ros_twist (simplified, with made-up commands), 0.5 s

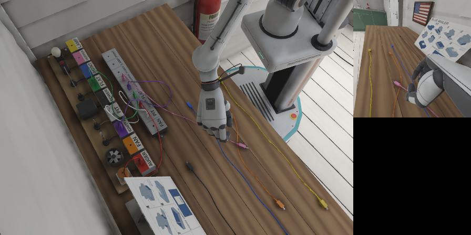R 465 385 86, -36 25 -90, 53 85 2, 6, tips 25 47 154, 25 86 156, 9 62 104, -14 57 93, -30 56 84. Base. Camera 808 773 1119, -15 -44 -89, -94 34 0

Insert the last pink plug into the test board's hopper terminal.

twist: {linear: {x: -0.048, y: 0.053, z: -0.083}, angular: {x: 0.14, y: 0.22, z: -0.34}}
gripper: {position: 0.008}
thumb: {thumb_x: -0.001, thumb_y: -0.002, thumb_z: 0.002}
index: {index_x: -0.001, index_y: 0.003, index_z: 0.002}
middle: {middle_x: 0.000, middle_y: 0.000, middle_z: 0.000}
ring: {ring_x: 0.000, ring_y: 0.000, ring_z: 0.002}
little: {little_x: 0.000, little_y: 0.000, little_z: 0.000}
cmd_vel: {linear: {x: 0.000, y: 0.000}, angular: {z: 0.000}}
